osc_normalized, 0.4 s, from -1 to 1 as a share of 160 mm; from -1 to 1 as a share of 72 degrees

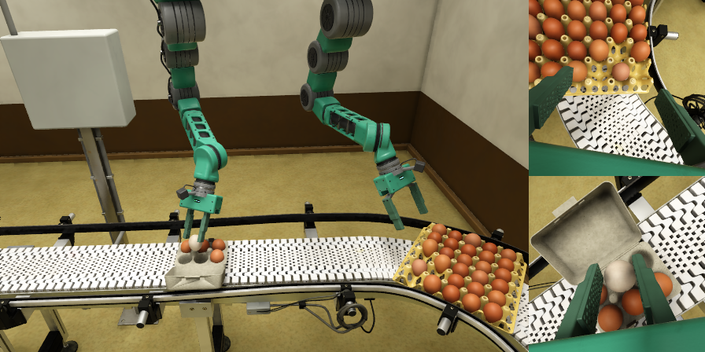R 319 -228 109, 54 -24 -81, -39 -92 1, 36. L 328 386 168, 49 36 -79, 59 -81 0, 104. Base. Camera 1115 -31 775, -86 1 -50, 3 100 -3

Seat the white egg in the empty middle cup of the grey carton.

[-0.005, 0.009, -0.002, 0.002, -0.002, 0.006, 0.36, 0.000, 0.000, 0.000, 0.000, 0.000, 0.000, -1.00, 0.000, 0.000, 0.000]
